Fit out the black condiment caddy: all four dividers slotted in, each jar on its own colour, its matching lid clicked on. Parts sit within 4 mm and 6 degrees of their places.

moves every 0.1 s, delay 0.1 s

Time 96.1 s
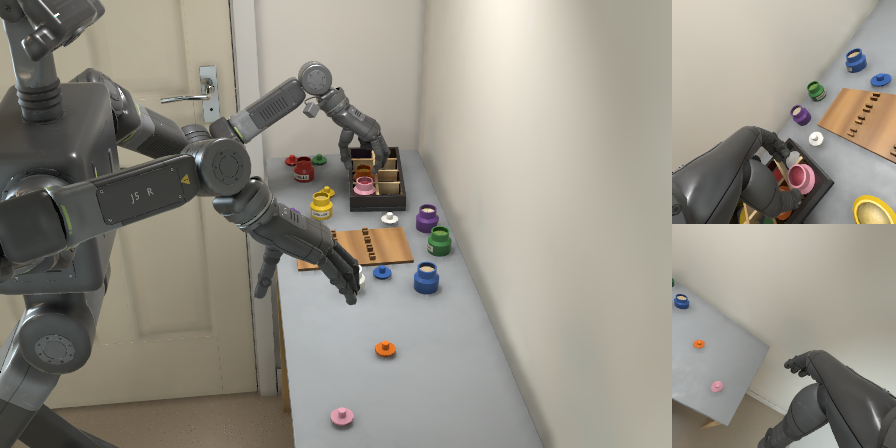C532 R489672482500600500600500508096t515488623i521606624m504606625r487607622l472604602e404622430 L511730674503600502403502524046t515484624i523423625m507423625r490460566l478461559e422715663

L495500446
L495499447
L495500447
L496499446499501501500
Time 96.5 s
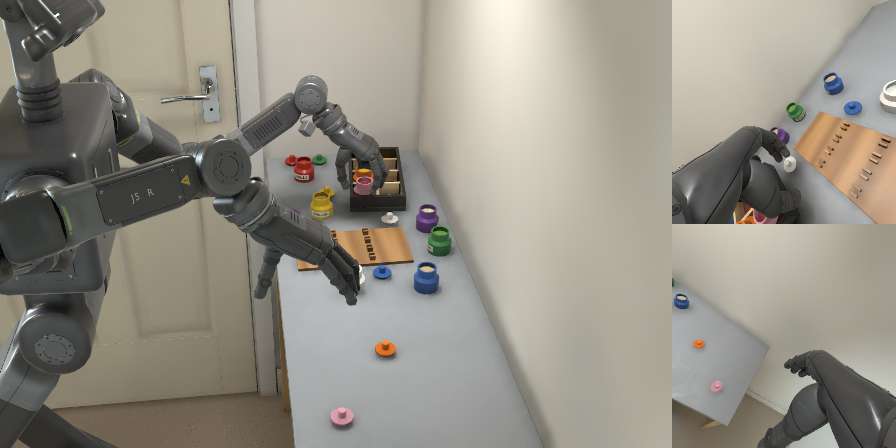C532 R489672482500600500600500508096t515488623i521606624m504606625r487607622l472604602e404622430 L510730652502600501403502524046t515484624i523423625m507423625r490460566l478461559e421722656

L496500447
L496499446
L495500447e507510474
L495499447499500501500e508509472
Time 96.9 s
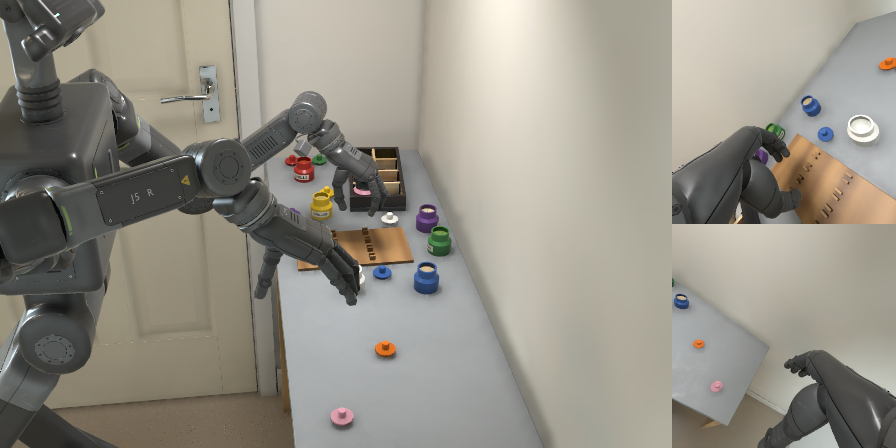C532 R489672482500600500600500508096t515488623i521606624m504606625r487607622l472604602e404622430 L508730629501600501403501525046t515484624i523423625m507423625r490460566l478461559e422726647

L495500447
L496501448
L496504449
L497508458e503502487
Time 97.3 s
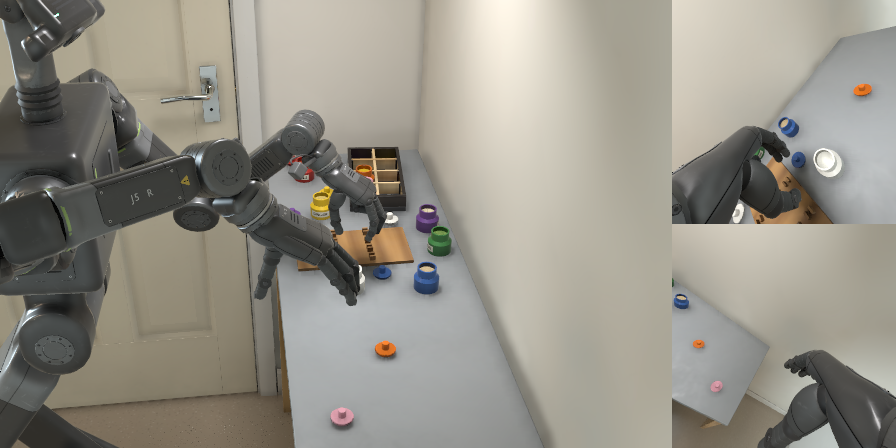C532 R489672482500600500600500508096t515488623i521606624m504606625r487607622l472604602e404622430 L507731607500600500403500525046t515484624i523423625m507423625r490460566l478461559e426730636

L497512471e499501498
L498514485
L499513495
L499509500
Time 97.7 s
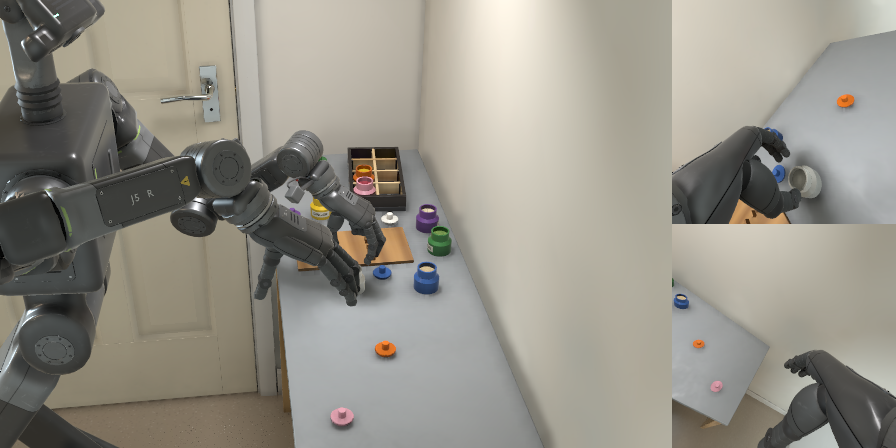C532 R489672482500600500600500508096t515488623i521606624m504606625r487607622l472604602e404622430 L506736596500600500403500525046t515484624i523423625m507423625r490460566l478461559e426731633

hold
L500500501
hold
hold
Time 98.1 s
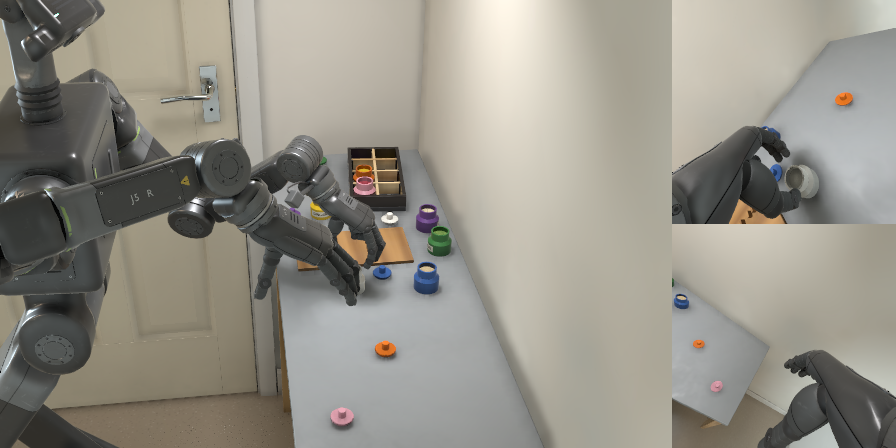C532 R489672482500600500600500508096t515488623i521606624m504606625r487607622l472604602e404622430 L506737596500600500403500525046t515484624i523423625m507423625r490460566l478461559e424731632

hold
hold
L500500503
hold
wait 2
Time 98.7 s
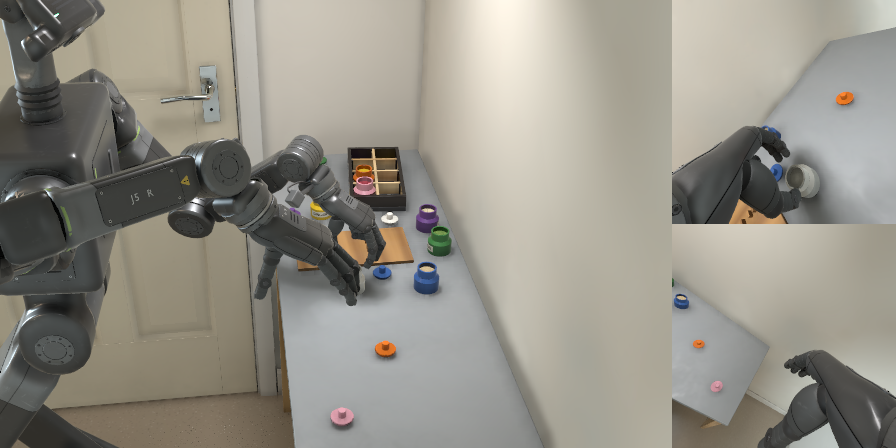C532 R489672482500600500600500508096t515488623i521606624m504606625r487607622l472604602e404622430 L506737596500600500403500525046t515484624i523423625m507423625r490460566l478461559e424731633

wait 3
L499505501
L499511501500501501500
L499515501
L500514501t500496500i500503500m500503500
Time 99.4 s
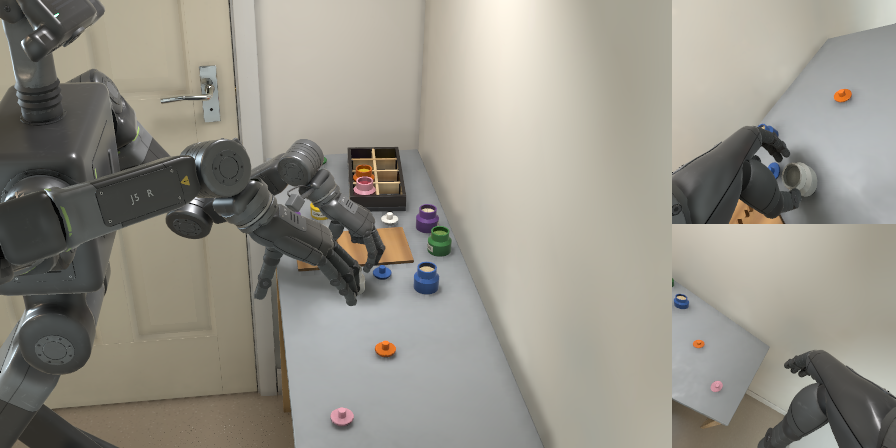C532 R489672482500600500600500508096t515488623i521606624m504606625r487607622l472604602e404622430 L506740596499600500403499525046t515484624i523423625m507423625r490460566l478461559e423732633

L500512501t500494500i500505500m500505500
L500509501i500505500m500505500
L499505501t500496500i500505500m500505500
Lt499496500i500505500m500505500
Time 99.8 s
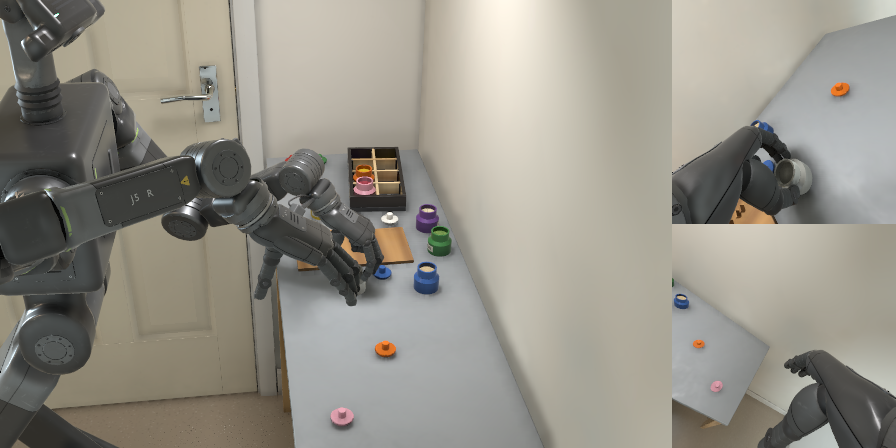C532 R489672482500600500600500508096t515488623i521606624m504606625r487607622l472604602e404622430 L506745596499600500403499526036t516479624i523428625m507428625r490460566l478461559e421733633

Lt499501500i500505500m500501500
Lt500497499i500501499m500502499
Lt501489498i500503499m499505498r500500498l500500499
Lt502482496i499506498m499508497r500500497l501500497
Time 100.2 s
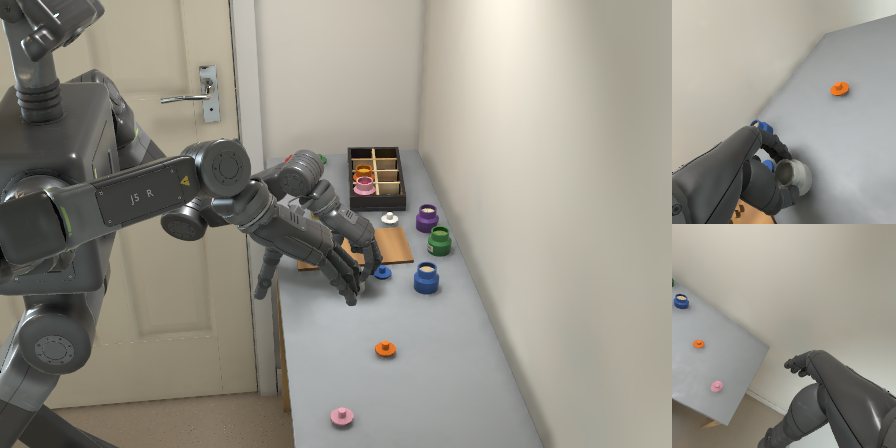C532 R489672482500600500600500508096t515488623i521606624m504606625r487607622l472604602e404622430 L506745596499600500403499526033t515479624i524431625m507430625r490460566l478461559e421733633

Lt502481495i499508498m499509497r500500497
Li499509498m500510497r500500497l501499498
L500499501r500500497l500500498
L500496501t501483496r500500497l500500498
